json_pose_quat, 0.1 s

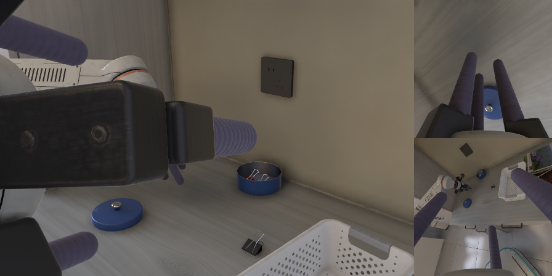R 455 85 400, 35 86 -36, 94 -32 16, 116. L 430 675 86, 27 32 -91, 41 -89 -20, 34. Camera 501 -127 487, 0 93 -37, 100 -2 -4
{"right": {"position": [0.455, 0.085, 0.400], "rotation": [0.274, -0.644, -0.516, -0.493], "gripper": 0.116}, "left": {"position": [0.430, 0.675, 0.086], "rotation": [0.136, -0.958, -0.189, -0.168], "gripper": 0.034}}

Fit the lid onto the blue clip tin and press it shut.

{"right": {"rotation": [0.274, -0.644, -0.516, -0.494]}, "left": {"position": [0.378, 0.658, 0.081], "rotation": [0.138, -0.955, -0.213, -0.155]}}
